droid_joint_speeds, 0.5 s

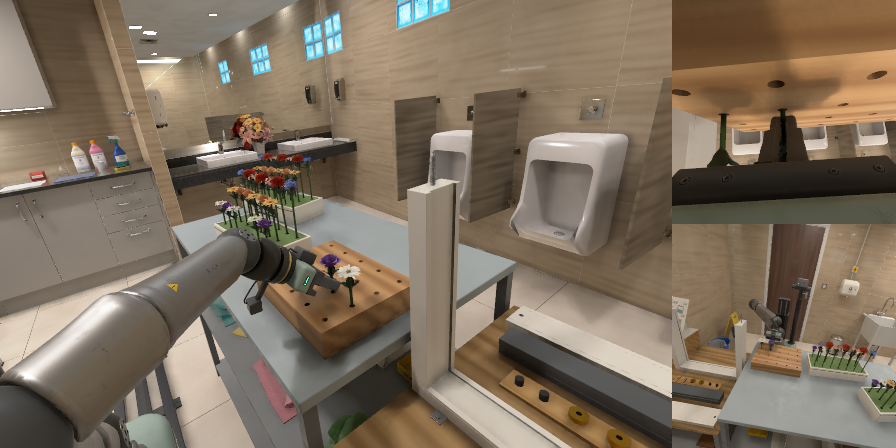R joints -89 -48 -59 131 -88 54 70, 502 -21 211, 79 -2 -62, 2 100 0, 5. Torso joints 255. Base. Camera 195 -524 566, 52 78 -35, 81 -58 -10

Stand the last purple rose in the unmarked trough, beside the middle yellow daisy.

[0.01, 0.01, 0.16, -0.19, 0.23, 0.12, -0.22, 1.00, 0.001, 0.000, 0.000, 0.000]
